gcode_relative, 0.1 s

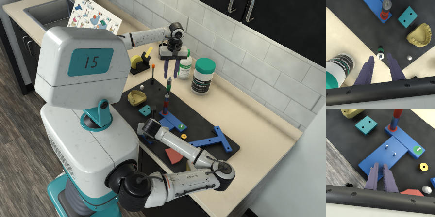R 370 41 40, 42 37 -83, 66 -75 0, 14. L 608 223 158, 0 0 -100, -85 53 0, 39. Base. Camera -187 -547 1073, 49 49 -73, 76 -64 9

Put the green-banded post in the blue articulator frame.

T1 G91 G1 X0.0 Y0.0 Z0.0 A0.0 B0.0 C0.0 S13.7
T2 G91 G1 X-0.1 Y0.2 Z-11.7
